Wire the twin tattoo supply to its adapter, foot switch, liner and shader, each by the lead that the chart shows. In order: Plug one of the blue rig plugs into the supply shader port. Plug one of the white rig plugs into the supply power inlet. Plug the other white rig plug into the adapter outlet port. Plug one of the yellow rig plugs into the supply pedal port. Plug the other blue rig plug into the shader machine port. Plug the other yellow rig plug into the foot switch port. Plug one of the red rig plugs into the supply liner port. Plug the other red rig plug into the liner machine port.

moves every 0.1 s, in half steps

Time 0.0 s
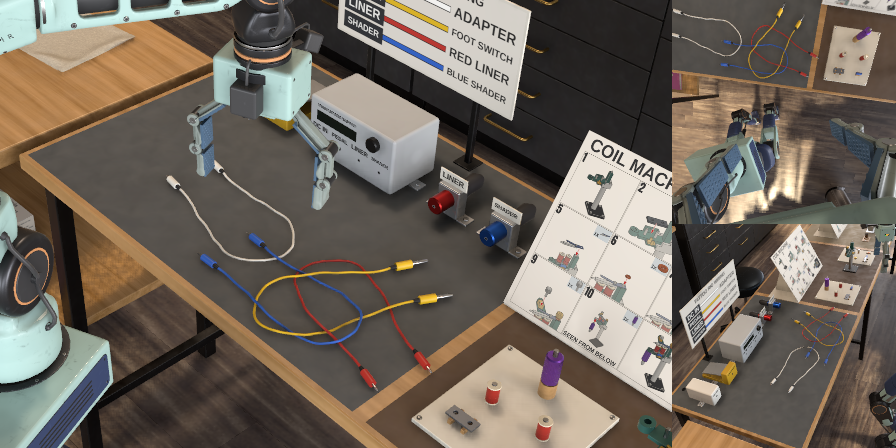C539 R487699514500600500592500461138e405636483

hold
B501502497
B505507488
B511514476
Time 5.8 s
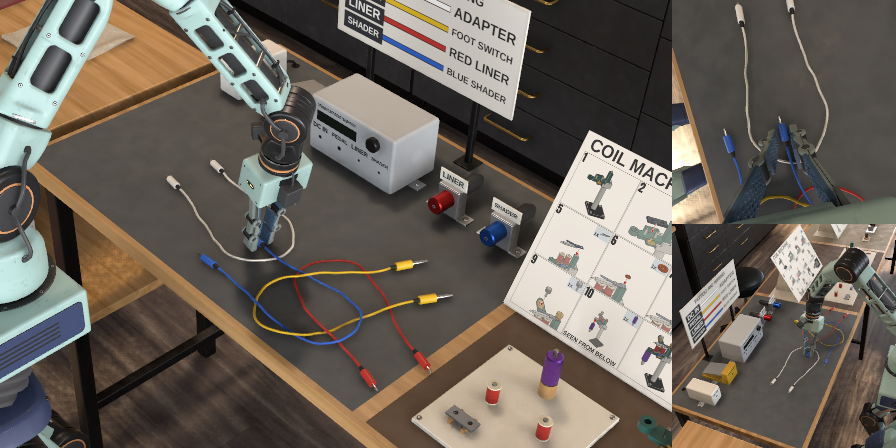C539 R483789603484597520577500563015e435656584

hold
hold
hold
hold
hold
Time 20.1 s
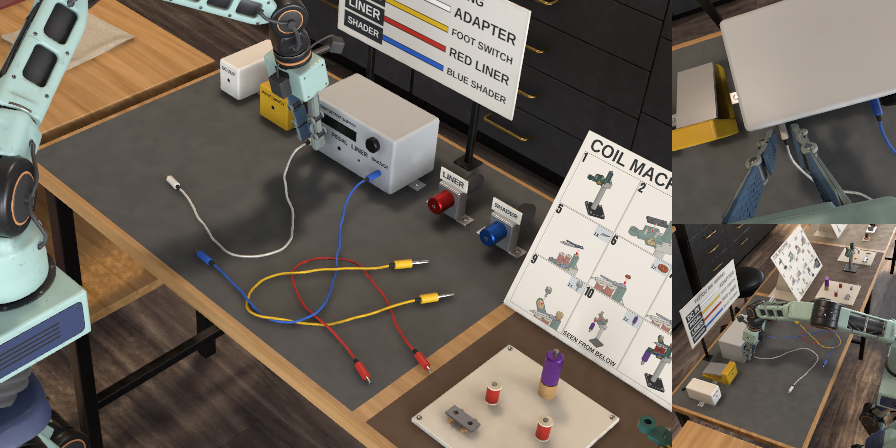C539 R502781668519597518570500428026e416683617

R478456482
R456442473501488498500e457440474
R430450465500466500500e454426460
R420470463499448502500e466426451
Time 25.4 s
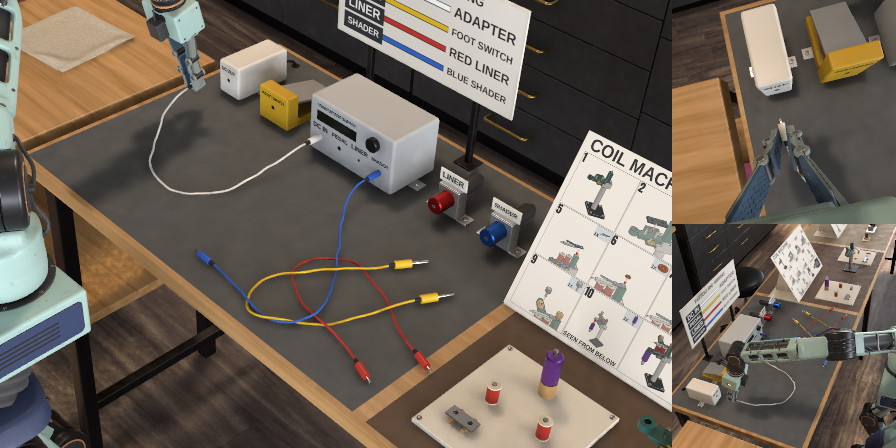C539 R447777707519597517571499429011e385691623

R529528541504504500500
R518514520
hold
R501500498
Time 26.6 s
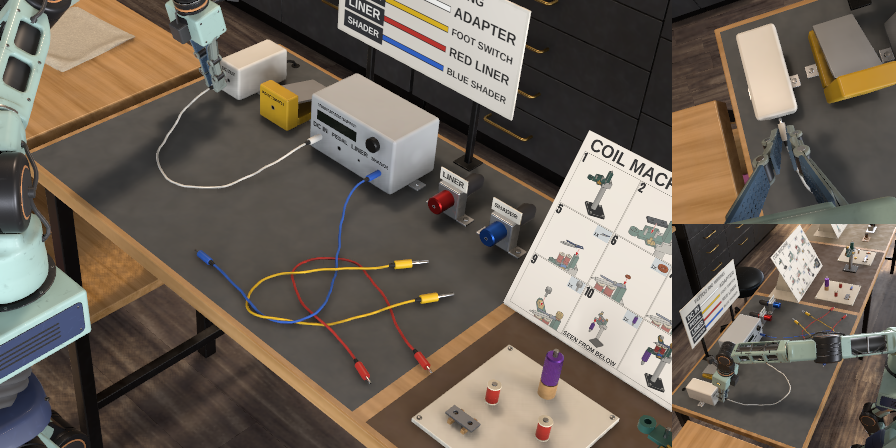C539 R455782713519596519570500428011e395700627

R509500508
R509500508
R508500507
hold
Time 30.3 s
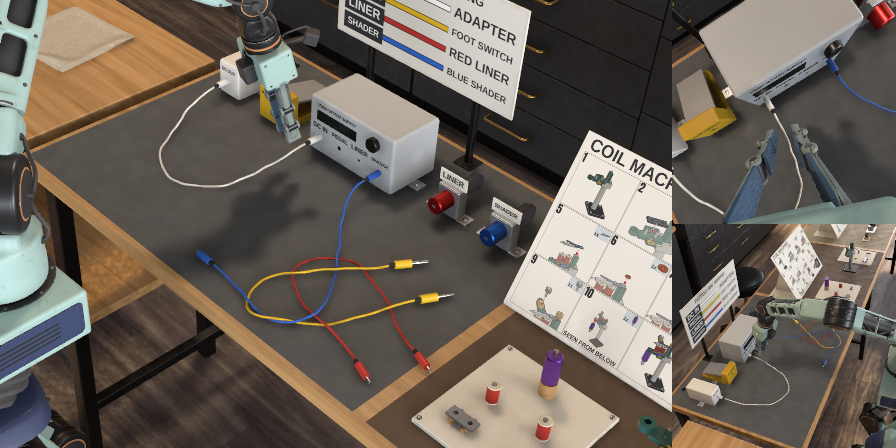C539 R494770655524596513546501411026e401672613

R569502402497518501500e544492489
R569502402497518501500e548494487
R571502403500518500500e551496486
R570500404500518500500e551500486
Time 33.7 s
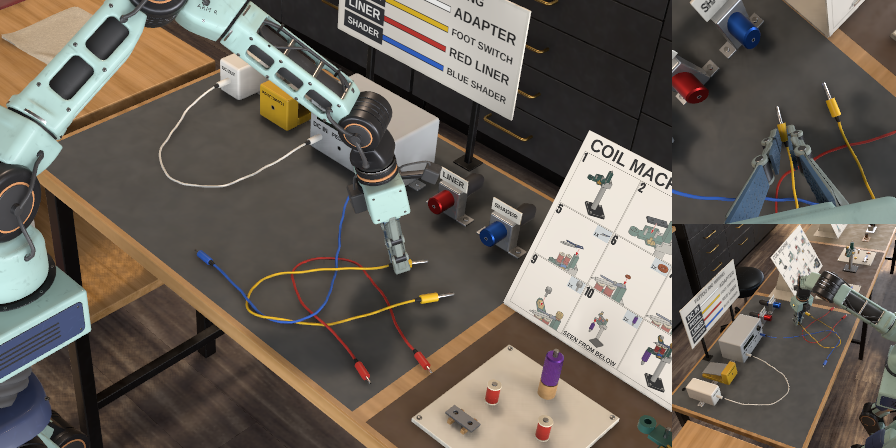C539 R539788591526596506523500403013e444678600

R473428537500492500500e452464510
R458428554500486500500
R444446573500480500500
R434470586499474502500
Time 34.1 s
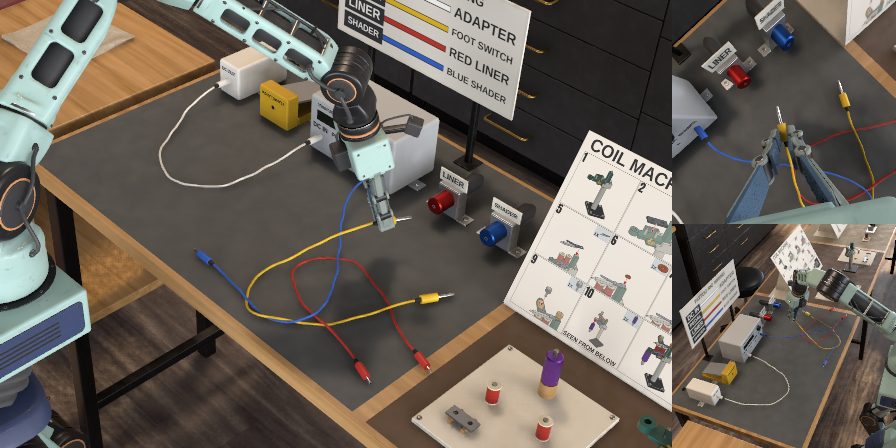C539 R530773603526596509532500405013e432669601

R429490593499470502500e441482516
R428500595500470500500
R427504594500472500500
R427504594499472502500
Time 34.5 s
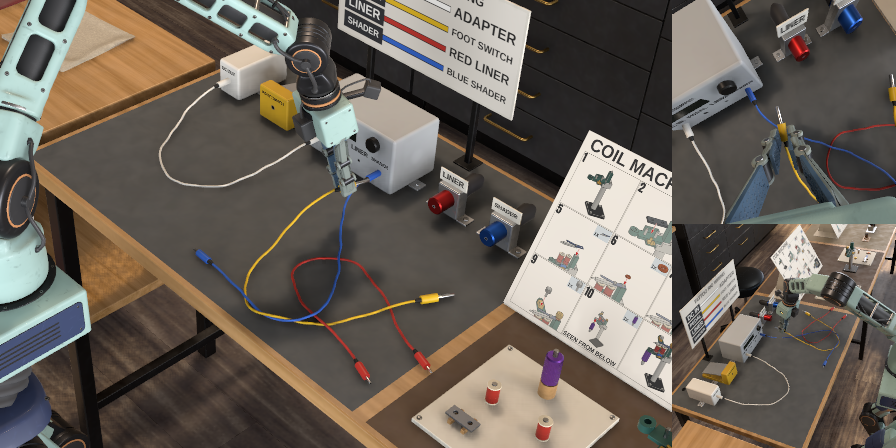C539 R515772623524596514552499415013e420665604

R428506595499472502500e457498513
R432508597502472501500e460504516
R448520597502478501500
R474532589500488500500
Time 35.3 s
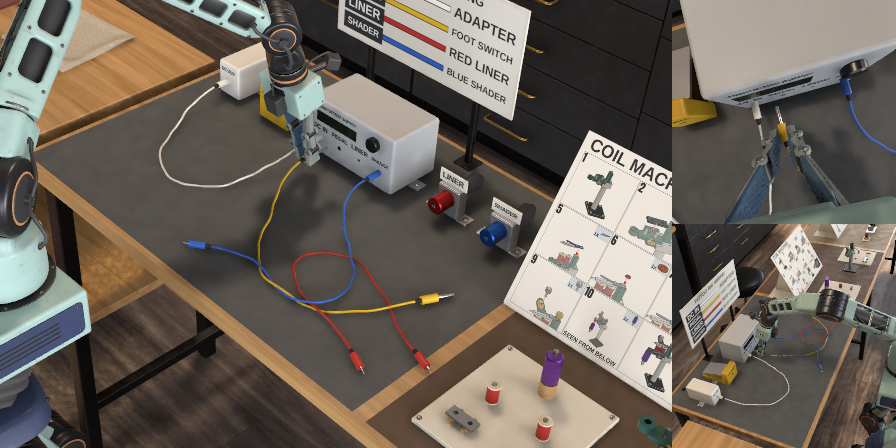C539 R501782654519596518569500428013e415674612

hold
hold
R515500495
R529498492
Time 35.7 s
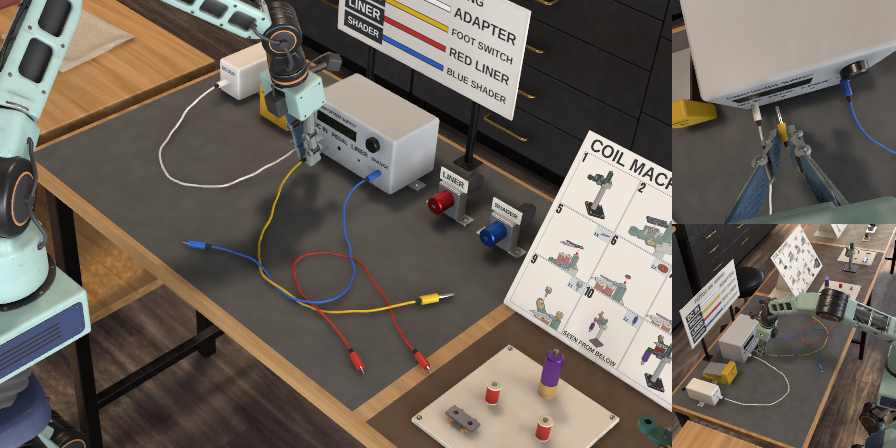C539 R501782654519596519569500428013e416674612

R526498495
R515500502
R508500507
R508500507
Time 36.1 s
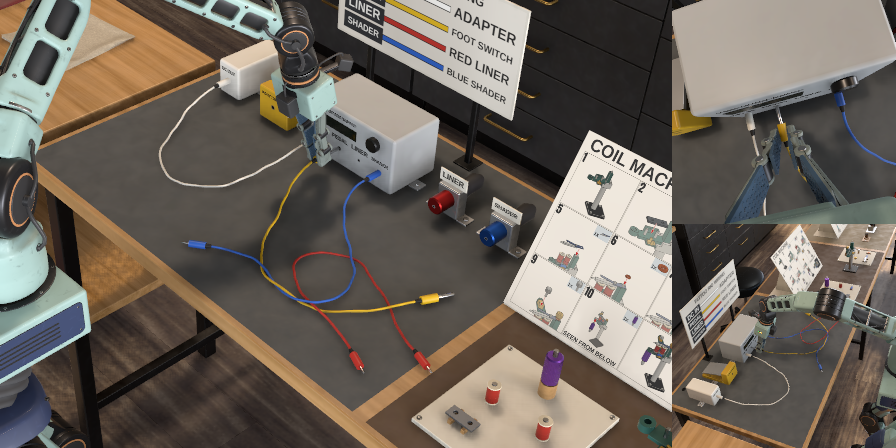C539 R506781654519596519569500428013e419676612

R509500505
R508500507
hold
hold
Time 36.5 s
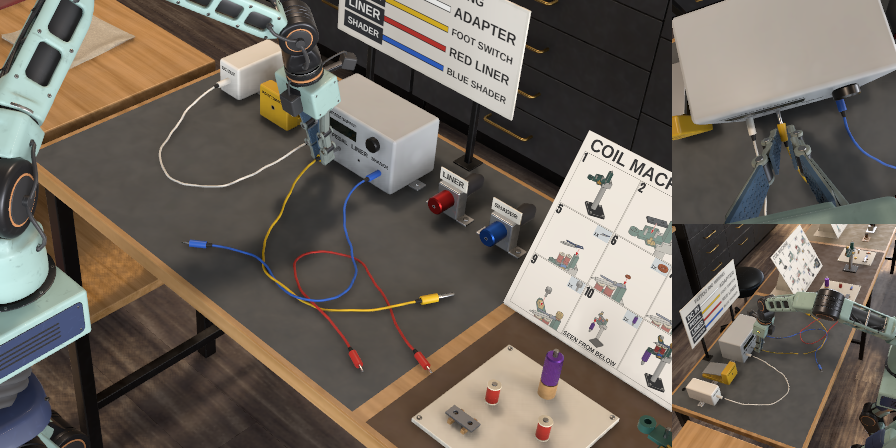C539 R508781655519596519569500428013e420677613

hold
R506500506
R512500512
R515500514
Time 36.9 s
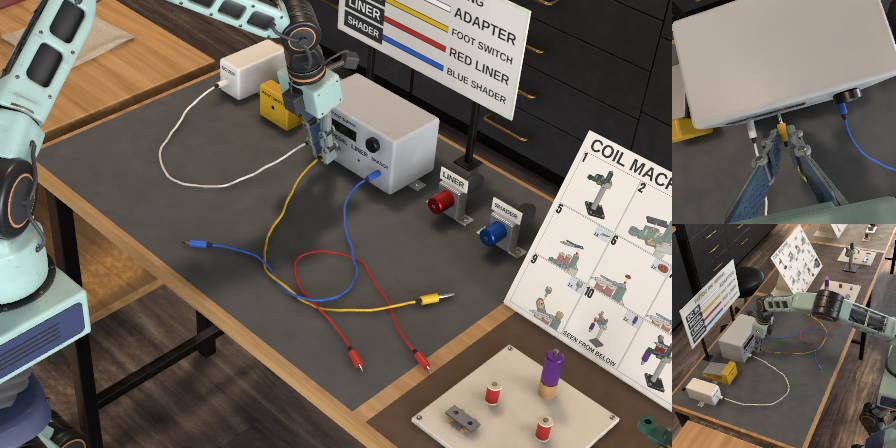C539 R509781656519596518569500428013e421678613

R518498516
R517498518
R519498519e506518509
R523498523e506520509
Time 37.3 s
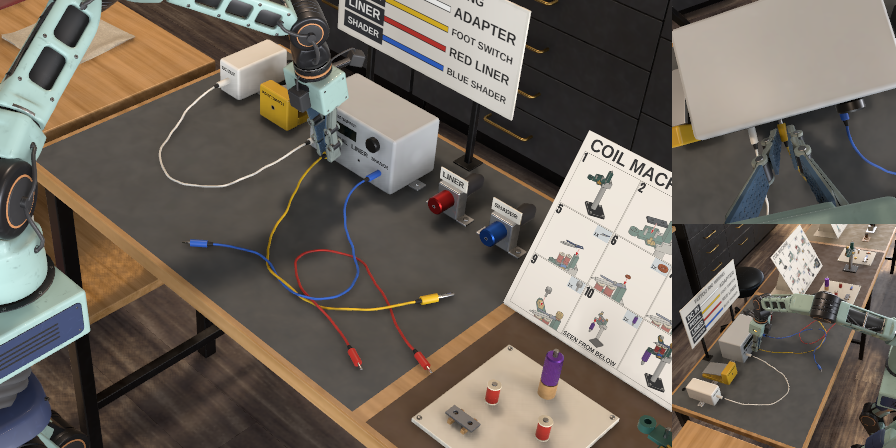C539 R511782658518597518570500428013e423682614

R525498524e509514505
R517496515502500497500e506508501
Re503500499
R509498508
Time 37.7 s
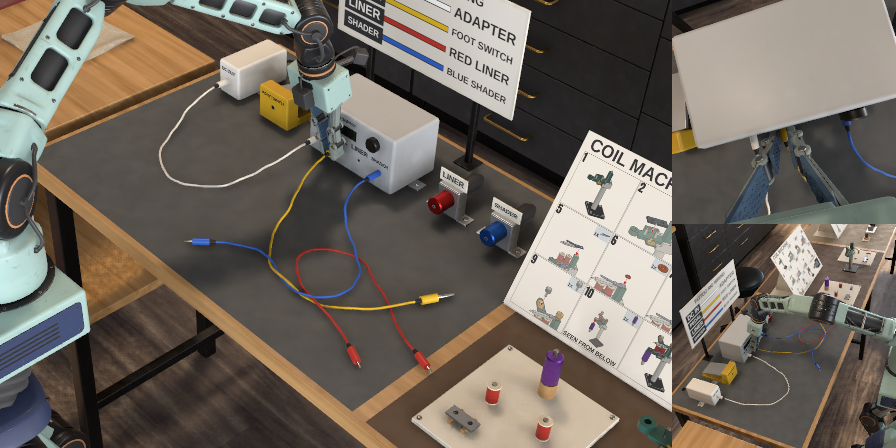C539 R512782659517597517569500428013e424684615

R502500504
R500500500
R498498499
R498498499
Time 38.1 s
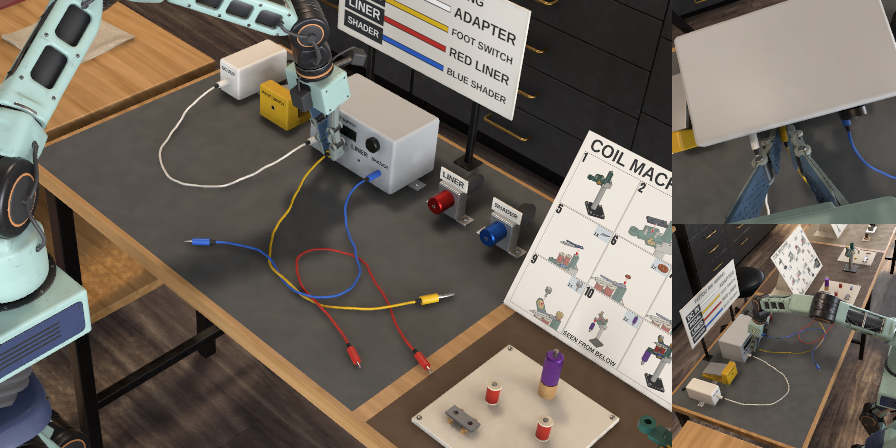C539 R512782659519596518569500428013e423682615

hold
hold
R498498499500500500513
hold
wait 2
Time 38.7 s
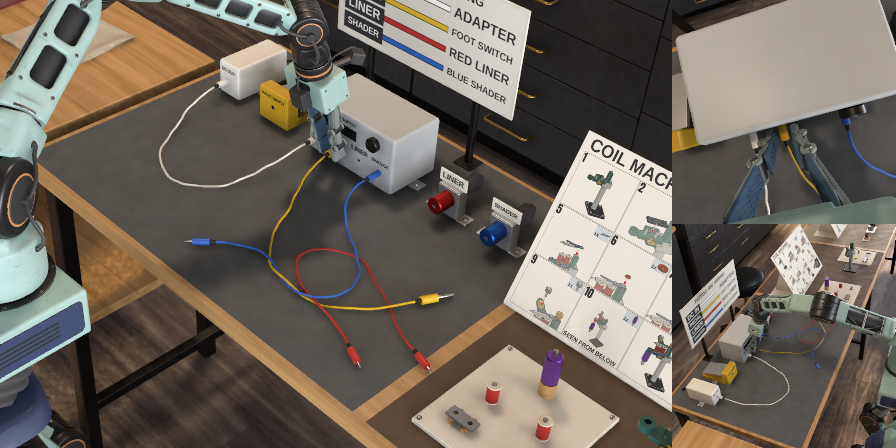C539 R511781659519596518569500428026e422681615

hold
hold
R494486491
R481458481
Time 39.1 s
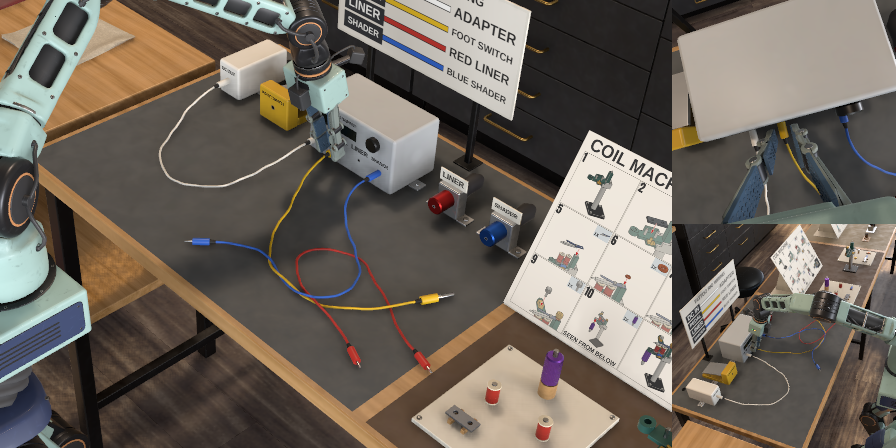C539 R511779658519596518569500428026e422680614

R465442465500488500500
R450450448500466500500
R447470444499448502500e486430447
R453486450499438502500e502446450
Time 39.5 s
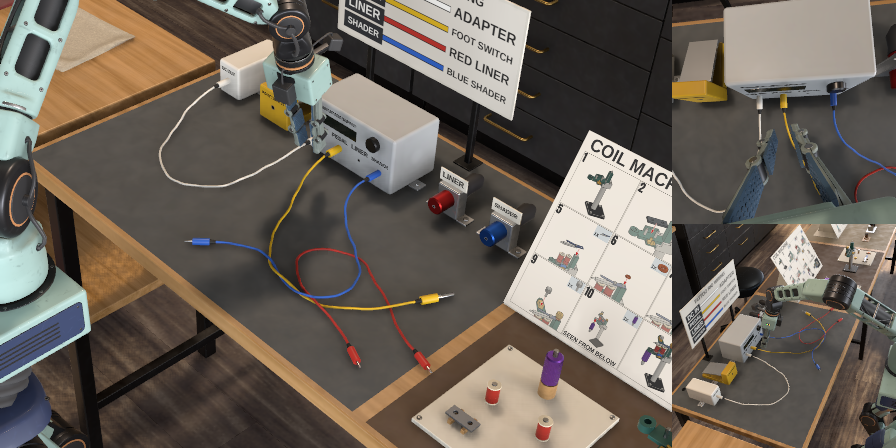C539 R501770647514596523586500450026e417665605

R459498456499436502500
R462502458499436502500
R464502459499436502500
R463502461499434502500
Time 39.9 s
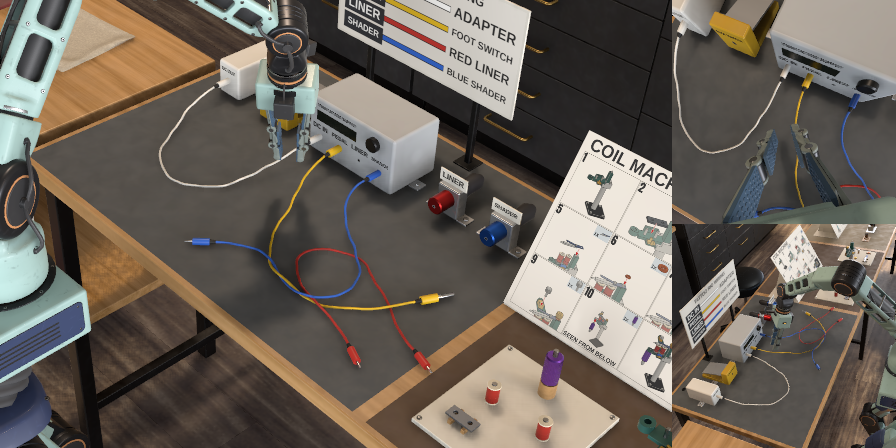C539 R493770638502596527600500496026e421657595

R462502458497434501500e515484472
R464500459497436501500e510488476
R463502461499436502500e512490477
R462502458499436502500e511490478
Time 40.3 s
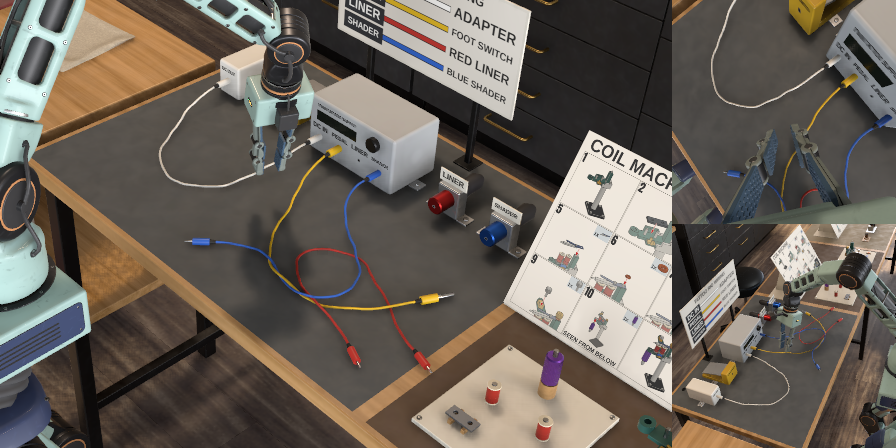C539 R485771629489597524590499543026e423654589

R462502458500436500500e509490482
R464500459500436500500
R464502459499436502500
R464502459499436502500
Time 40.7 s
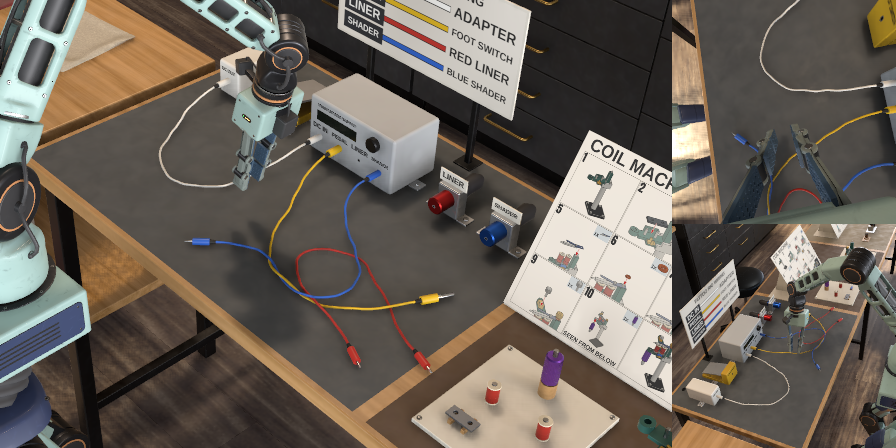C539 R477771621480597516560499580026e425651584

R462502458500434500500
R462504458500436500500
R461508456500438500500e492492490
R455518447499440502500
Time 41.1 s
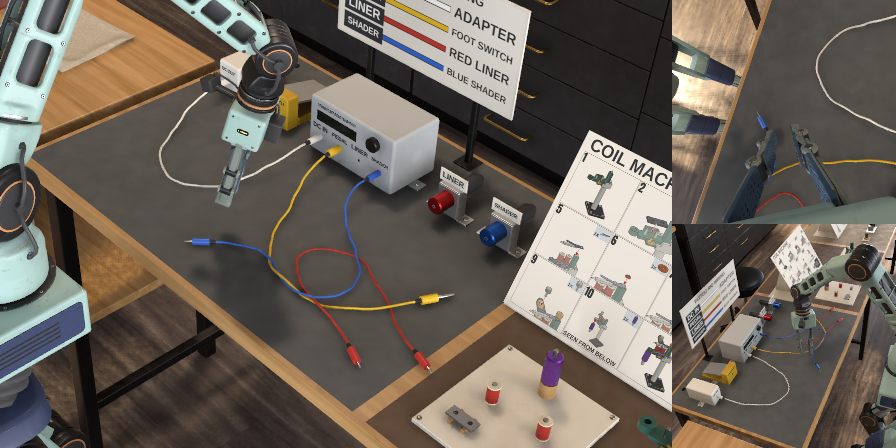C539 R468773611475597505517499599026e424649581

R454526449497454501500
R461534456500476500500
R474528473500492500500
R489512487
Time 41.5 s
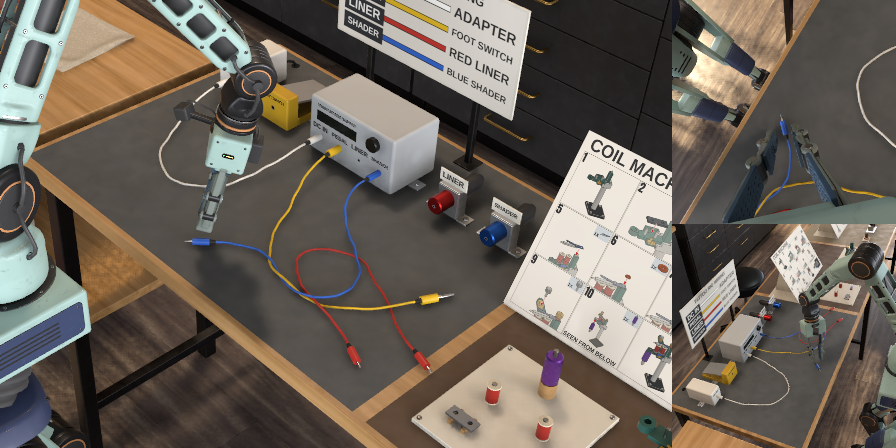C539 R461779603475597501500499600026e423647579

R498502499
hold
hold
R498520499500502500500
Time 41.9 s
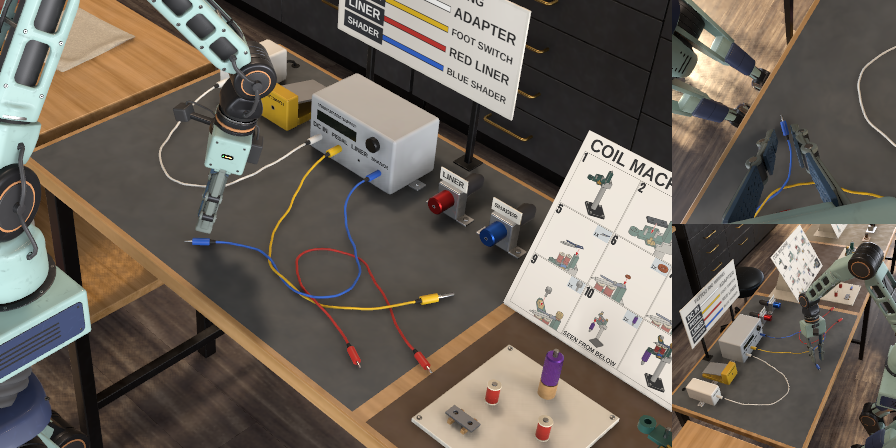C539 R461779603475597501501500600026e423647579

R497540498500506500500
R498544499e526516507
R500536500e530512497
R501526498e524508496
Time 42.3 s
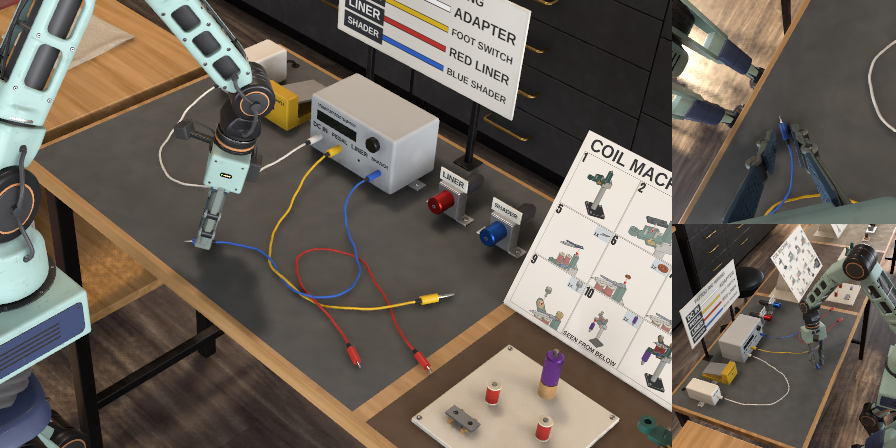C539 R461788602474597501503500600026e428651580

R500518500e516504496
R500510500
R500504500
hold
R500504500500502500490
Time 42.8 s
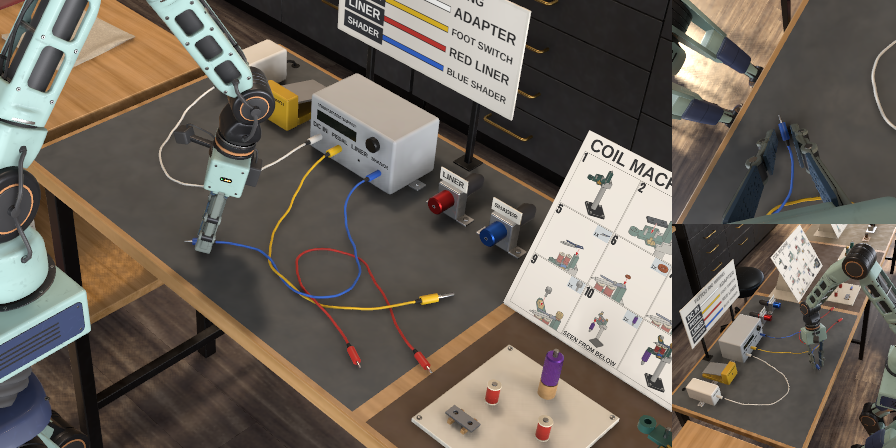C539 R461789602475597501503500600026e431651580

R500504500500502500490
R500504500500500500490
R500504500500500500484
hold
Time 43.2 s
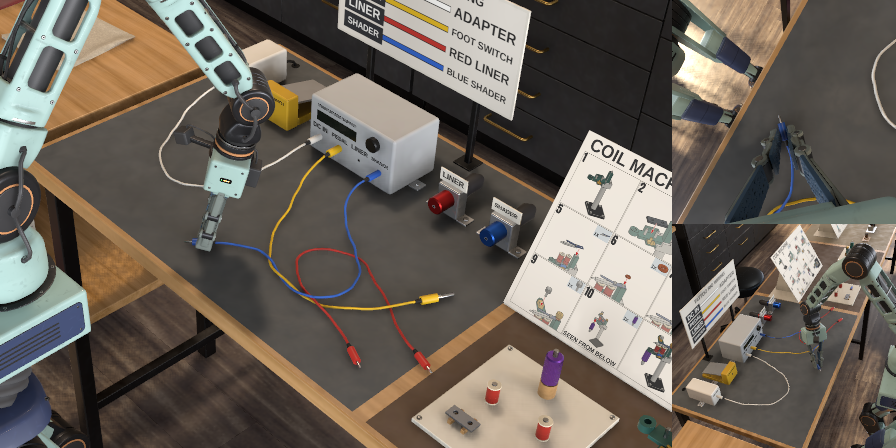C539 R461789602475597501503500600012e431651580

hold
hold
hold
R510476499
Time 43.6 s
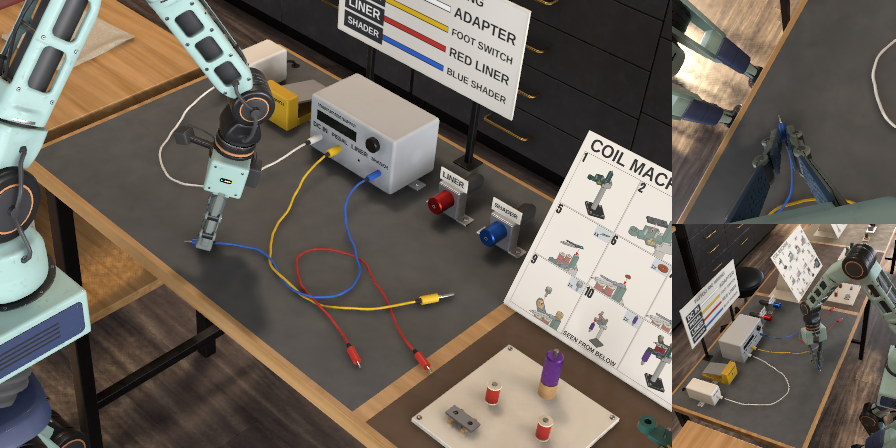C539 R461789602475597501504500600011e431651580

R523450497500504500500
R546428493500520500500
R567426489500538500500
R583444487499554502500
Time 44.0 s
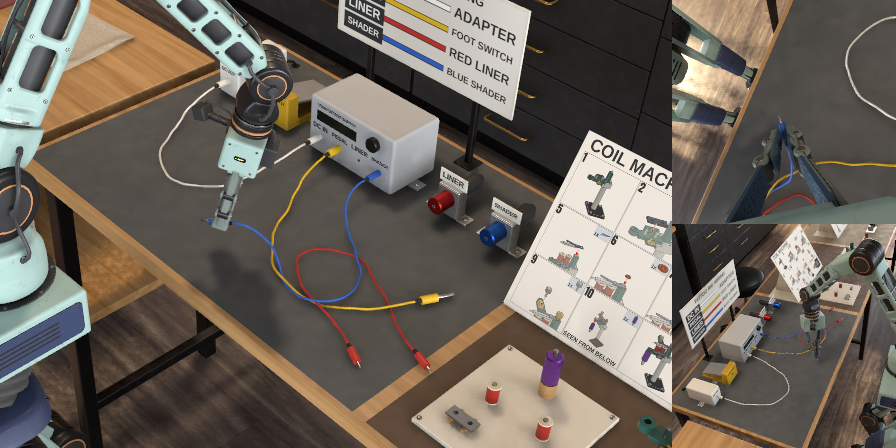C539 R470776601476597505518499598011e428647574

R587470487499564502500
R587492487500568500500e531518507
R587500487500568500500
R588502486499570497500
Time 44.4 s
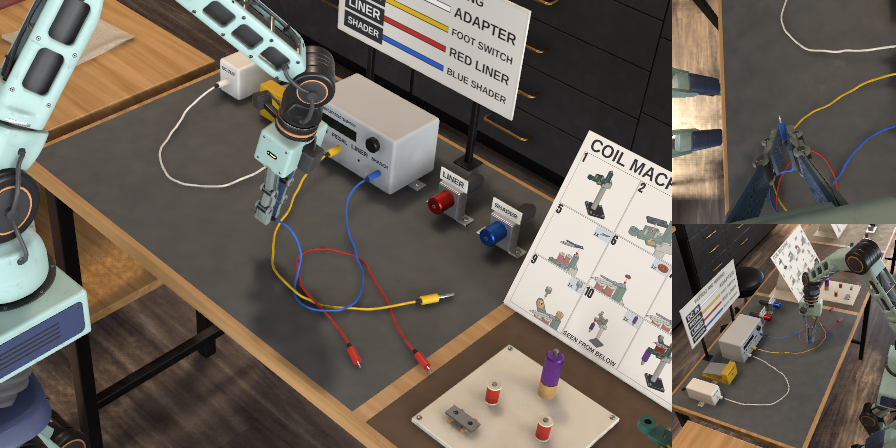C539 R489772598479597516562500578011e435651574

R588502486499570497500
R585502486501568498500
R587504487500568500500
R588504486500568500500e527526514
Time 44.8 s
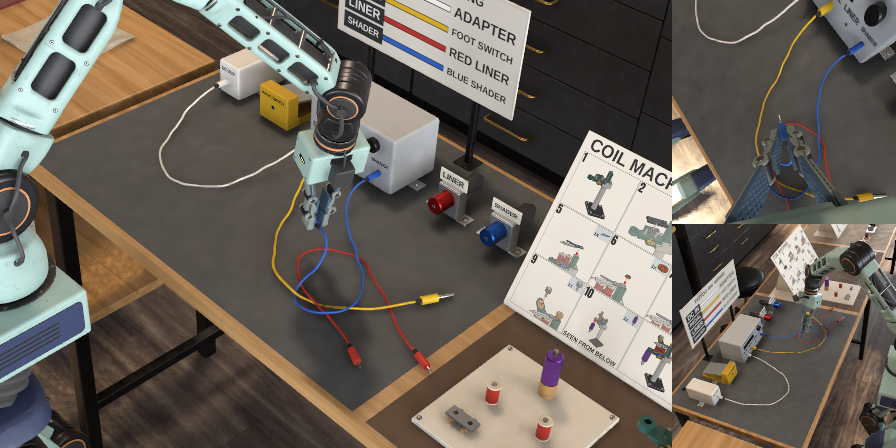C539 R508772595490597524593500537011e442656575

R585502486499568497500
R587502485499570497500
R587502485499568497500
R589502484501570498500
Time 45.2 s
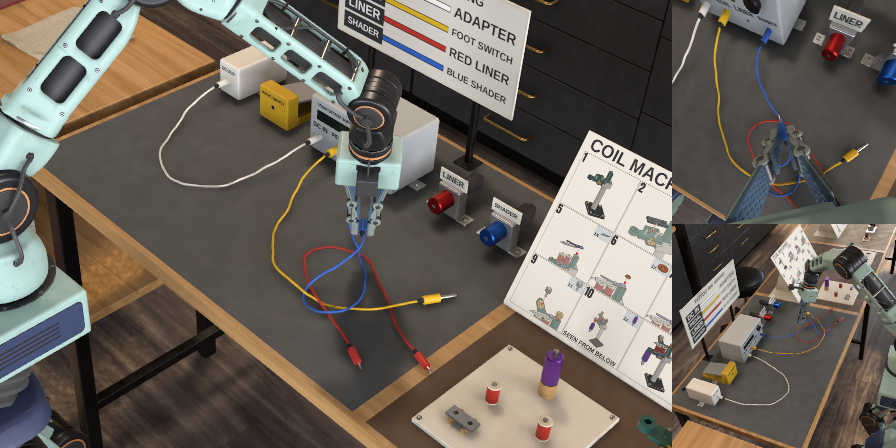C539 R527773592503597525599500486011e448662578

R588502486501570498500
R593504486499568497500e529548525
R598508489499564497500e536560526
R602520501499550497500
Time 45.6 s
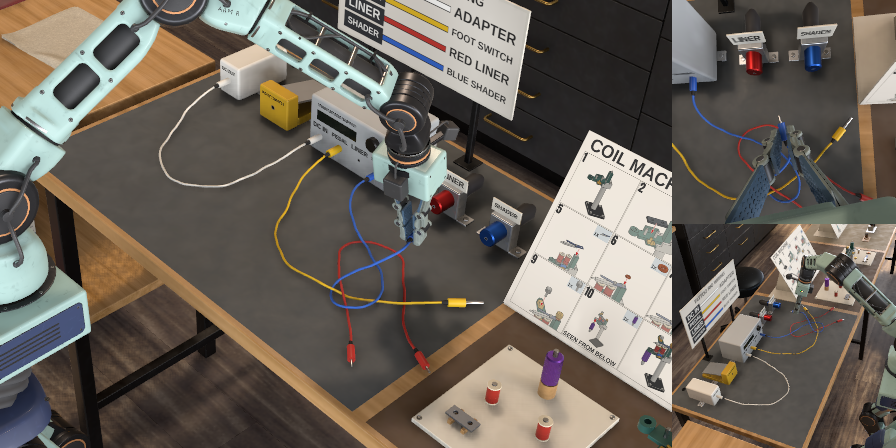C539 R547774590515597521580500440011e455672583

R601530510499536497500
R579538520501518498500
R551534524
R524520515
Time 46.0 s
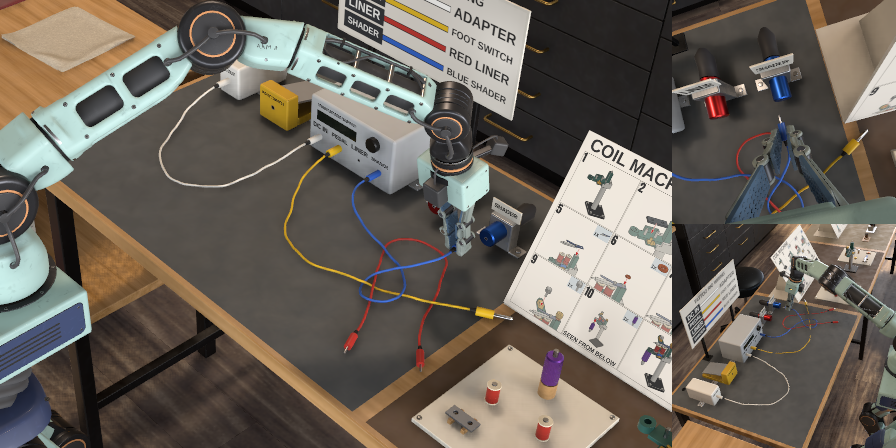C539 R564781593518597517569500428011e466689583

hold
R499500502
hold
hold
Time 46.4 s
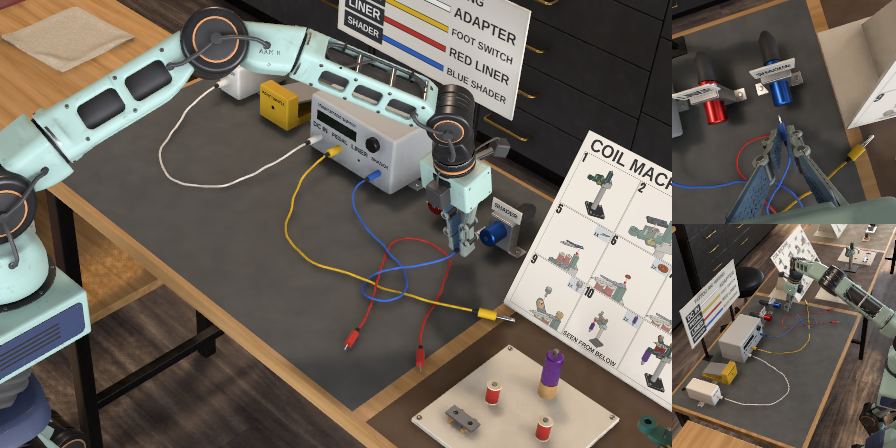C539 R564782594519597518569500428011e466690582

R508498498
R520498494
R524500496
R518502501
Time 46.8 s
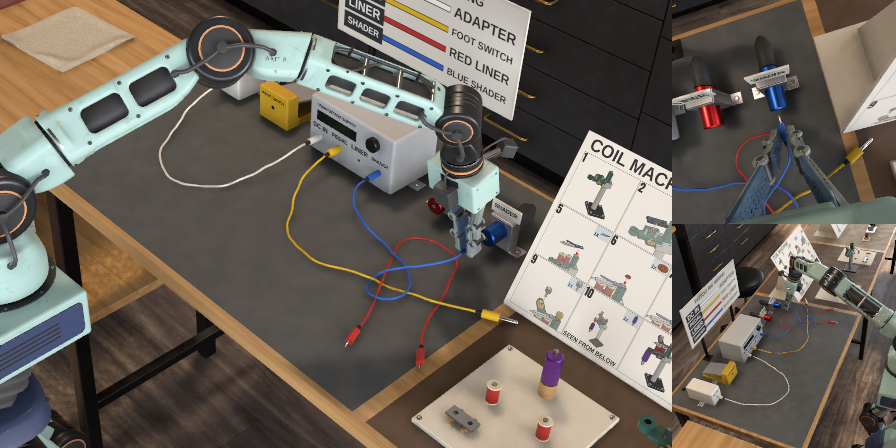C539 R568781593518597518569500428011e469693580

R512500507
R508500507
R508498507
R508500507
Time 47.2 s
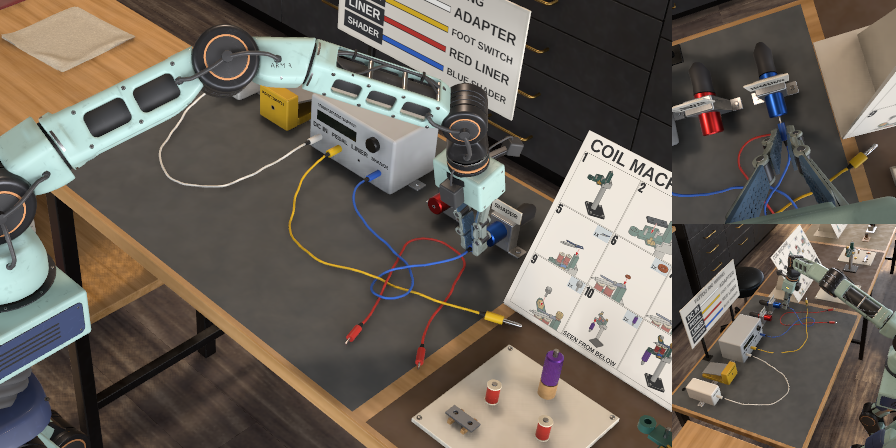C539 R569781595519597518569500428011e470695580

R508500507501500498500
hold
hold
R508498507
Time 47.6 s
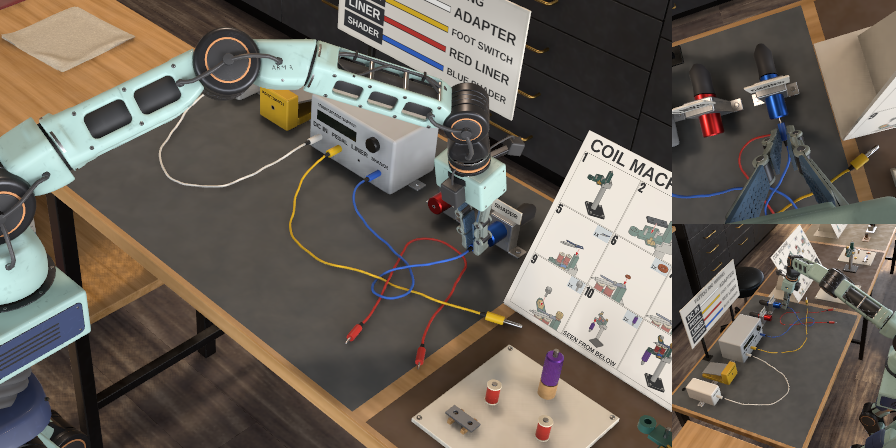C539 R570781595519597518569500428011e471696579

R512498512
R513498513
R515498514
R519498519
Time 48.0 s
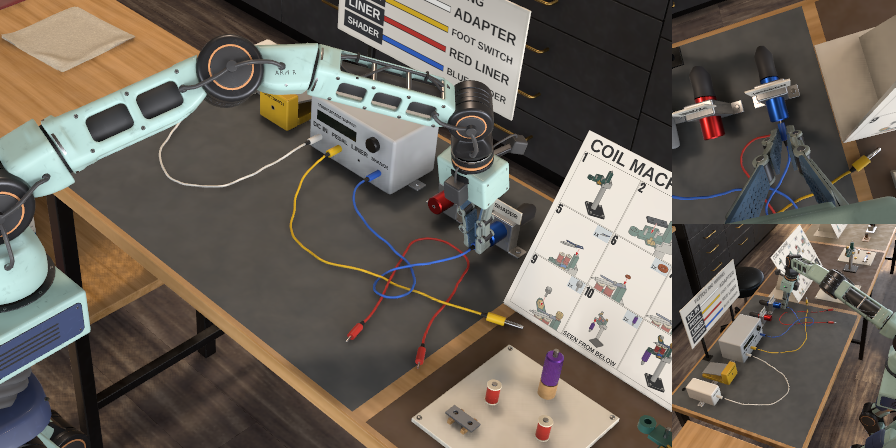C539 R571781596517597517569500428011e472698578

R521498520
hold
hold
R511498509
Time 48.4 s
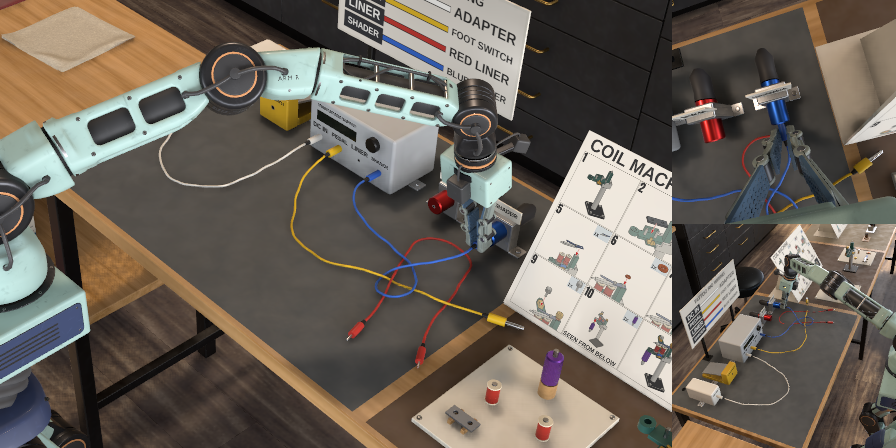C539 R571781597517597517570500428011e473700578

R504500505
R502500501
R498500499
hold
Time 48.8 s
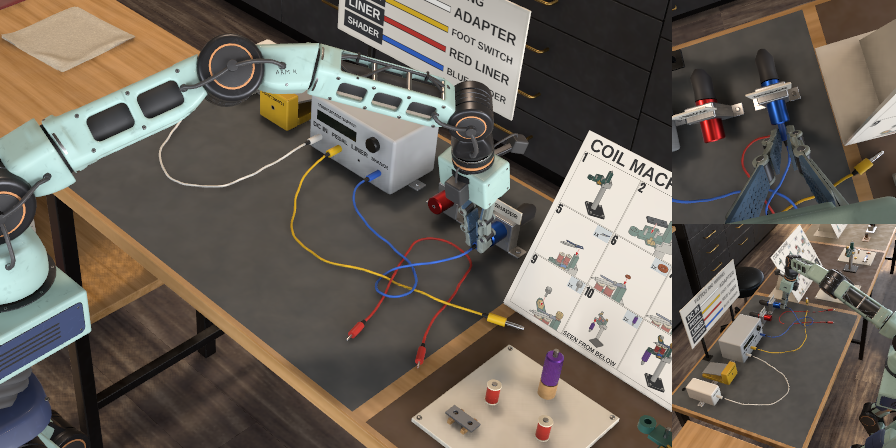C539 R571782597519597518569500428011e472697579

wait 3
R498498499
hold
hold
R498498499500500500515
hold
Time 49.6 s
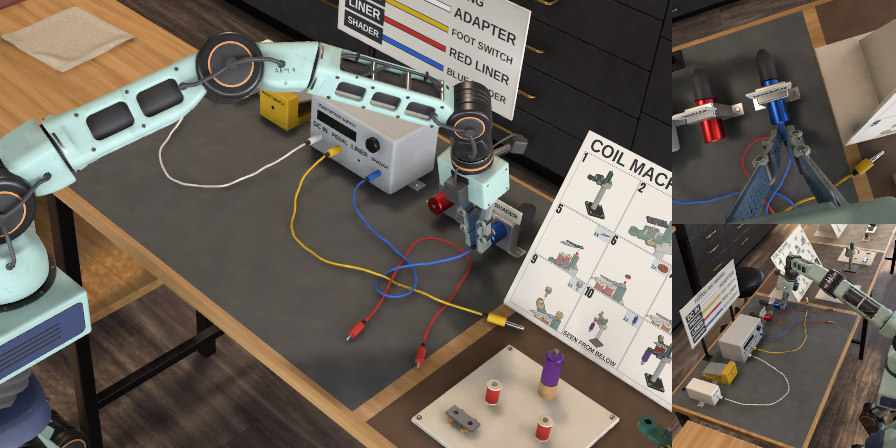C539 R571782597519596518569500428011e471697579

hold
hold
hold
hold
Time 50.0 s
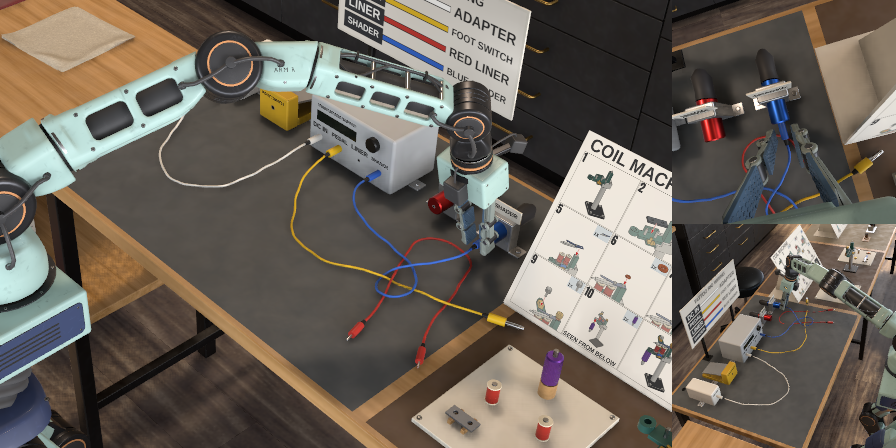C539 R571781597519596518569500428026e471697579

R495484492
R487458478
R485446463500514500500e480456506
R491456450499538502500
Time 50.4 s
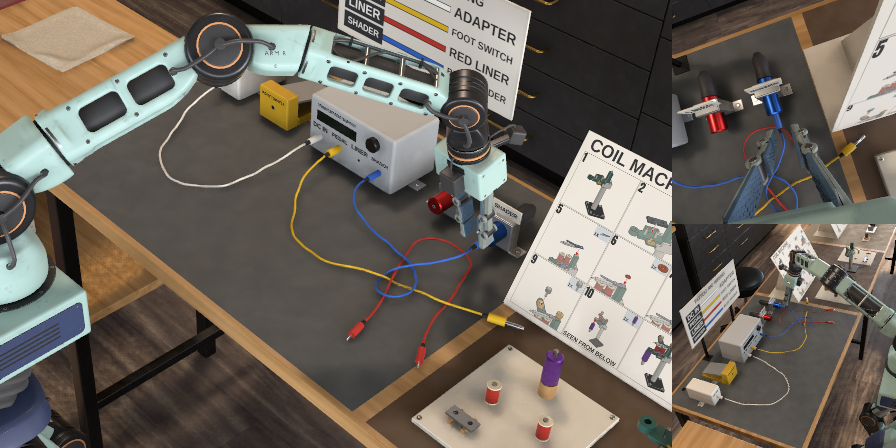C539 R569773591521596517564499423026e469690579

R500474446499556502500
R507490446500562500500
R511500448500562500500
R512506449499562502500
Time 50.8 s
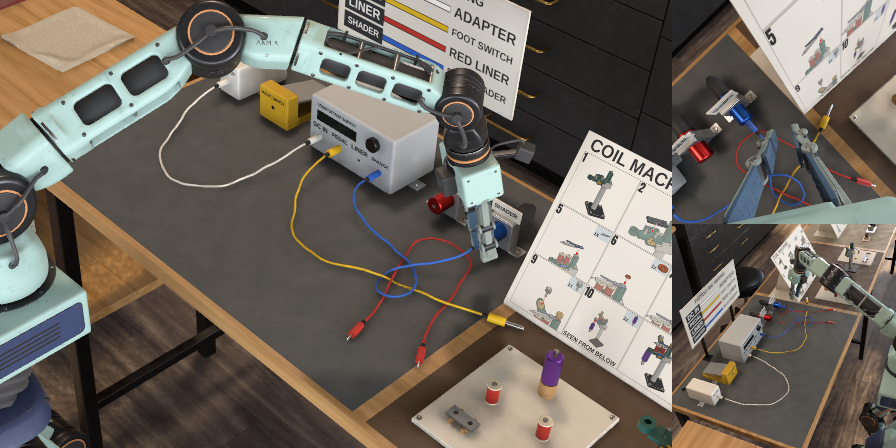C539 R571771579526596506523500403026e466688582

R514508450500562500500
R511510451498562499500
R509514451498562499500e510534511
R510518452500560500500
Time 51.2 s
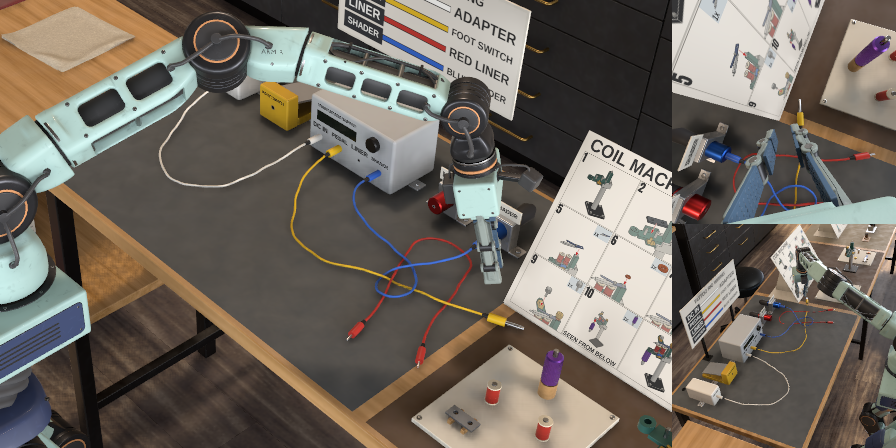C539 R573773569526596494477500403026e468693583

R509522454500548500500
R507528453500532500500
R504524467500516500500
R501512482
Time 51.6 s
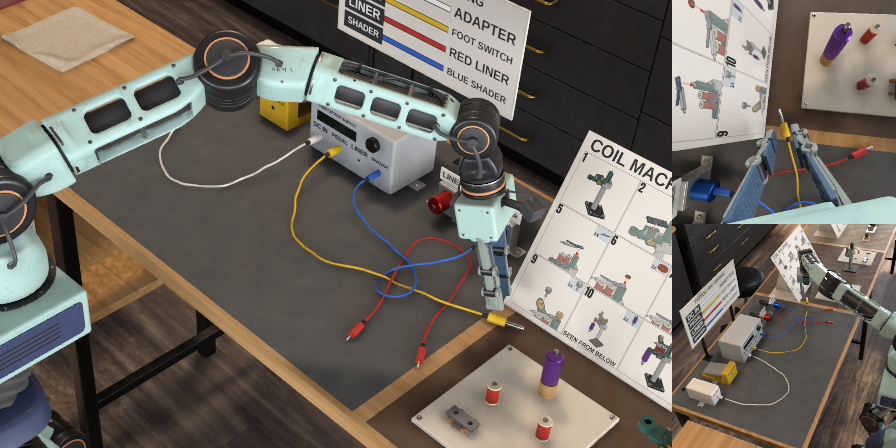C539 R575778560523597489457500410026e471699580

R499502497
hold
hold
hold
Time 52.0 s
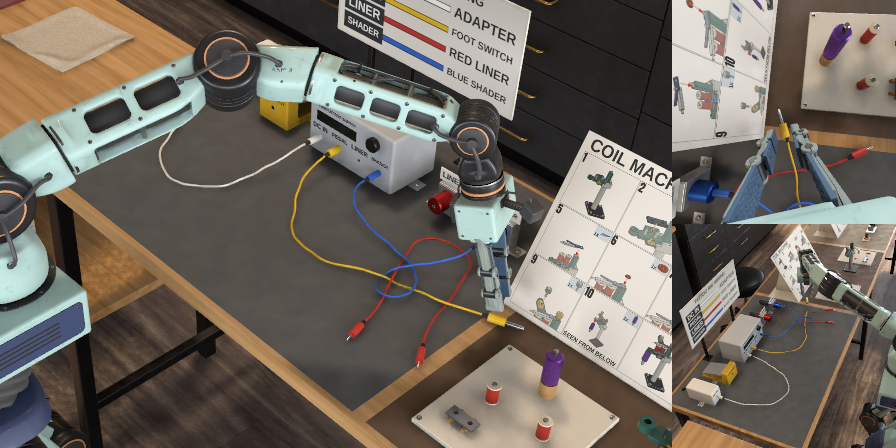C539 R574778560524597489458500409026e471699580

R500520500498506499500
R500540500498510499500
R499546502500508500500
R500536500500506500500
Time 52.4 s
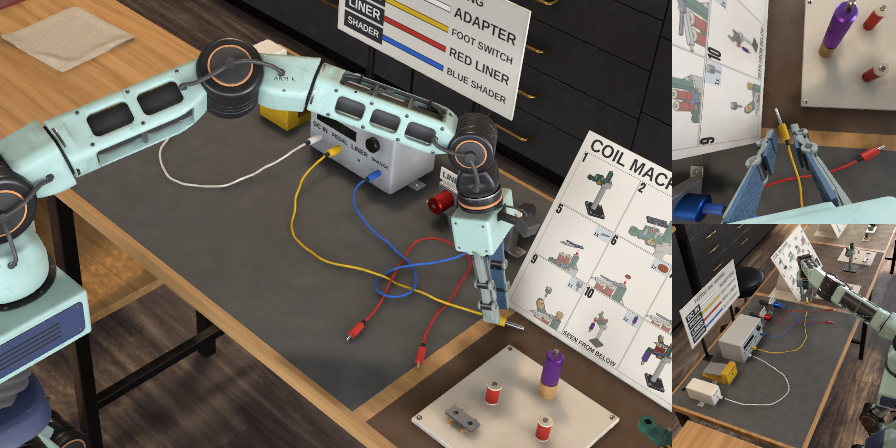C539 R574786561523596487453500412026e472702581

R498526499
R500518500
R500510500
hold
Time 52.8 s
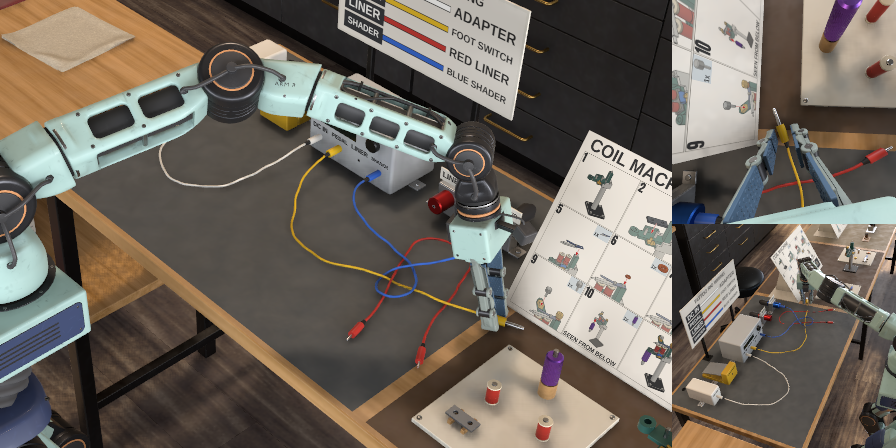C539 R574789561523596487452500412026e472704582

hold
R500504500500500500490
R500504500500500500490
R500504500500500500490
R500504500500500500490
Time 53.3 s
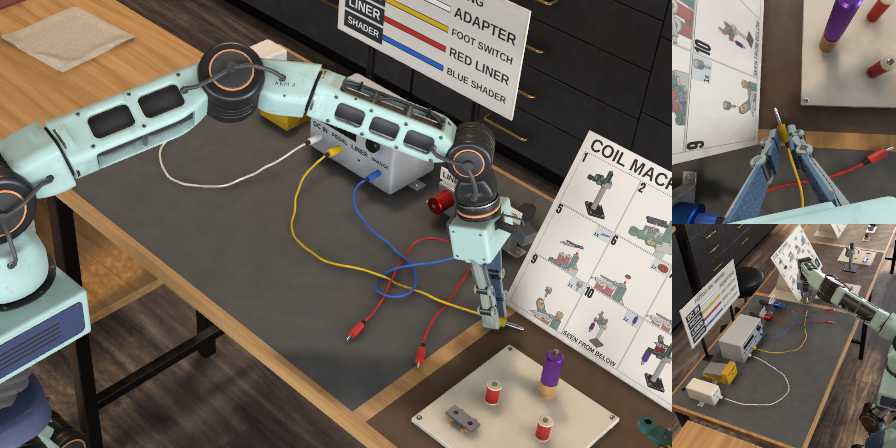C539 R574789561524596487452500412016e472704582

R500504500500500500492
R500502500500500500493
R500502500500500500493
R500502500500500500493
hold
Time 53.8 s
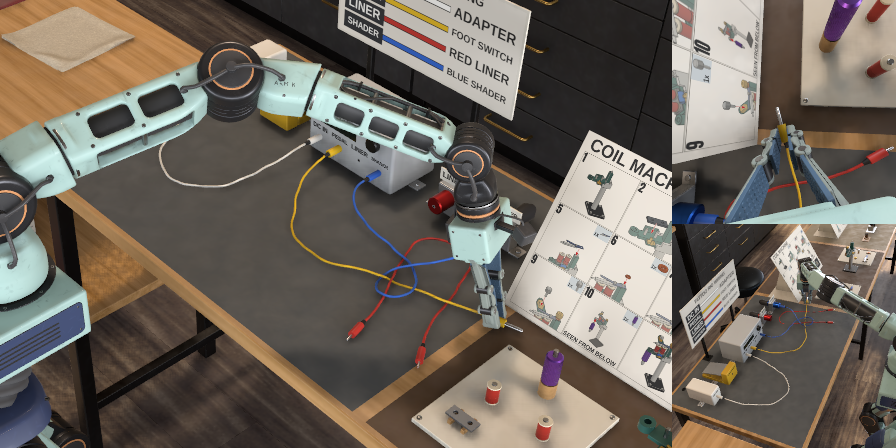C539 R574789561524596487452500412013e472704582

hold
R493478508
R485452517e482470517
R470428533500496500500e467452531
